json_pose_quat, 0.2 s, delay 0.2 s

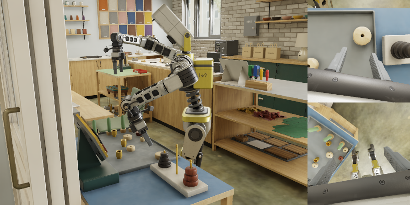R 465 -23 1183, 0 0 -100, 0 -100 0, 110. L 169 488 917, -38 -18 -91, -43 90 0, 53. Base. Camera -126 1788 1417, 19 -95 -23, -98 -19 -3
{"right": {"position": [0.465, -0.023, 1.183], "rotation": [0.000, 1.000, 0.000, 0.000], "gripper": 0.110}, "left": {"position": [0.169, 0.488, 0.917], "rotation": [0.209, 0.218, -0.952, 0.046], "gripper": 0.053}, "base": [0.000, 0.000, 0.000]}

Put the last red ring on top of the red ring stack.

{"left": {"position": [0.208, 0.395, 0.911], "rotation": [0.211, 0.246, -0.945, 0.053]}}
